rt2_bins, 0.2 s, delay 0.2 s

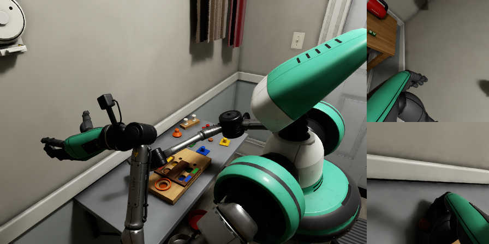R 605 146 20, 16 33 -93, 92 -40 1, 24, tips 15 20 124, 15 74 125, 6 43 74, -9 40 66, -21 39 59. L 493 396 456, 99 -14 -4, -12 -93 35, 96, tips 15 12 123, 21 -106 124, 4 -106 125, -13 -107 122, -28 -104 102. Base. Camera -78 595 771, 57 -65 -50, -76 -65 -1

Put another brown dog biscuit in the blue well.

0 128 128 127 128 128 128 192 128 128 128 128 128 128 128 128 128 128 128 128 128 128 128 128 128 128 128 128 128 0 128 128 128 128 128 128 128 128 128 128 128 128 128 128 128 128 128 128
